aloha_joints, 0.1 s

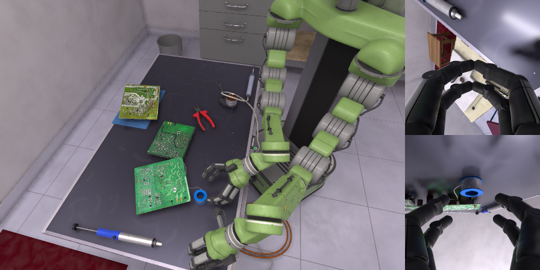R joints -47 33 45 34 100 107 116, 641 147 69, 72 -27 -64, 35 93 0, 66, tips 19 -41 147, 18 41 147, -18 41 147, -18 -41 147. L joints 17 49 25 45 52 -101 -2, 796 318 90, 62 -19 -76, -71 28 -64, 0, tips 18 8 143, 18 -3 143, -18 -5 143, -18 6 143. Torso joints 328. Camera 856 473 818, -32 -56 -77, -86 52 -2
[0.289, 0.850, 0.434, 0.786, 0.912, -1.761, -0.027, 0.00, 0.018, 0.008, 0.143, 0.018, -0.003, 0.143, -0.018, -0.005, 0.143, -0.018, 0.006, 0.143, -0.829, 0.569, 0.789, 0.593, 1.749, 1.871, 2.016, 0.52, 0.019, -0.041, 0.147, 0.018, 0.041, 0.147, -0.018, 0.041, 0.147, -0.018, -0.041, 0.147, 0.328]

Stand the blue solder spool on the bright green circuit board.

[0.289, 0.851, 0.433, 0.785, 0.912, -1.760, -0.027, 0.00, 0.018, -0.012, 0.132, 0.018, 0.024, 0.124, -0.018, 0.022, 0.125, -0.018, -0.021, 0.125, -0.813, 0.587, 0.753, 0.588, 1.772, 1.835, 2.039, 0.52, 0.019, -0.040, 0.147, 0.018, 0.041, 0.146, -0.018, 0.040, 0.147, -0.018, -0.040, 0.147, 0.328]
